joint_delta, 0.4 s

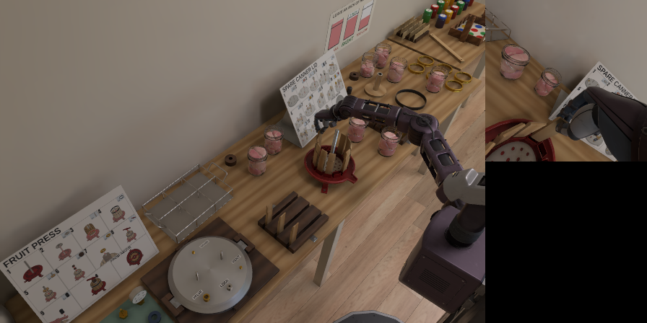R joints 97 49 -108 59 88 -46 22, 652 -367 200, 0 0 -100, 99 -12 0, 4, tips 13 30 105, 20 45 106, 6 47 106, -8 34 51, -17 33 47. Torso joints 642. Base. Camera 105 755 1331, 44 -51 -74, -76 -65 0

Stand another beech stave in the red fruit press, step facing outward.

R500498497503492501516496t500506498i499496499m500498499r500500500l500500500 B500500500
